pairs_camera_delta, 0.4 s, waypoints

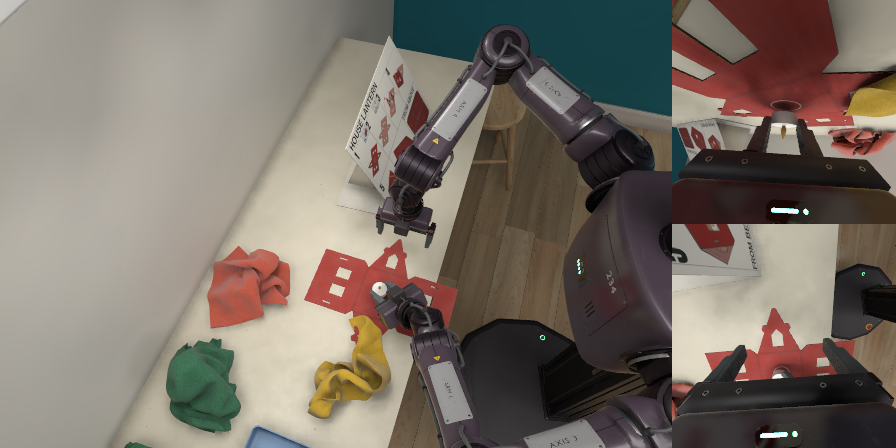R 169 29 1159, 7 51 86, 93 28 -24, 110. L 115 167 1168, -39 -24 89, -83 50 -23, 36. Base. Camera 1130, -7 -51 -86

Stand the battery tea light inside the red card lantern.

R: position x=-9 y=+6 z=-2 rotation rx=-0.2 ry=-0.4 rz=-0.2 | L: position x=+4 y=+10 z=+6 rotation rx=+0.0 ry=+0.1 rz=+0.1 grip=-6 | base forward=+0 left=+0 turn_left=+0.0
